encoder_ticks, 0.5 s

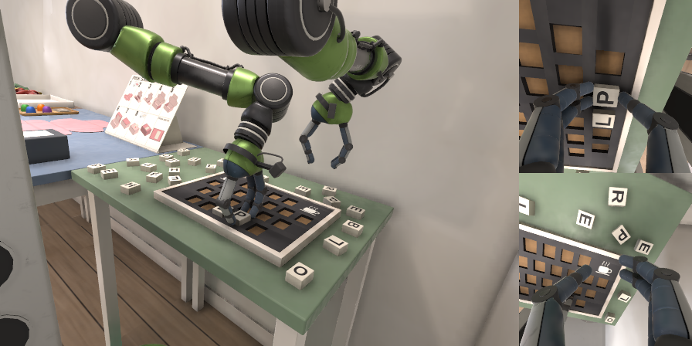R joints -5 8 84 37 -109 71, 479 -122 127, 0 0 -100, 52 -86 0, 38, tips 0 -28 146, 12 27 147, -12 27 147. L joints -52 3 75 32 -99 58, 256 -87 34, 3 1 -100, -99 -13 -3, 33, tips 0 26 145, 12 -24 147, -12 -24 147. Torso joints 796. Base. Camera -89 -453 296, 69 65 -32, 71 -70 9
1990,2143,3009,2474,813,2857,38,0,-28,146,12,27,147,-12,27,147,1461,2081,2906,2416,920,2712,33,0,26,145,12,-24,147,-12,-24,147,796,0,0,2048

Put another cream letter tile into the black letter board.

1990,2143,3009,2474,813,2857,39,0,-29,146,12,28,147,-12,28,147,1490,2049,2989,2412,862,2714,44,0,30,145,12,-30,147,-12,-30,147,796,0,0,2048
